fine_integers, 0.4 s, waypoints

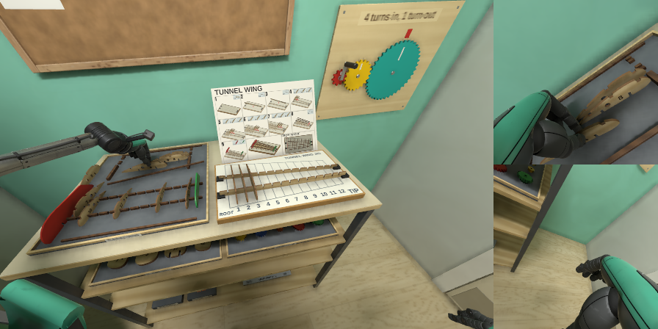R 301 -432 711, 0 0 -100, 100 0 0, 96, tips 15 -12 123, 21 106 124, 4 106 125, -13 107 122, -28 104 102. L 544 551 893, 9 4 -100, -87 -48 -10, 0, tips 15 -40 125, 16 -55 126, 6 -44 69, -10 -40 61, -21 -40 56. Base. Head 15 30. Camera 155 24 1280, 74 23 -63, 26 -96 -4
30100,-43244,71110,22192,22188,-2,9600,1495,-1209,12304,2110,10568,12423,396,10634,12531,-1253,10672,12161,-2813,10438,10221,54358,55145,89255,-26343,15507,-831,0,1466,-4036,12490,1615,-5476,12559,625,-4395,6871,-962,-3965,6119,-2079,-3954,5551,0,0,0,2697,5312

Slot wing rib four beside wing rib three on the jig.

30107,-43242,71108,22194,22189,-3,9600,1492,-1200,12307,2113,10562,12425,393,10631,12533,-1256,10666,12164,-2815,10434,10224,54306,55141,94627,-26342,15509,-831,26,1594,-4895,12239,1729,-4609,12263,626,-4399,6490,-965,-3971,5895,-2102,-4057,5289,-4,5,0,2692,5311
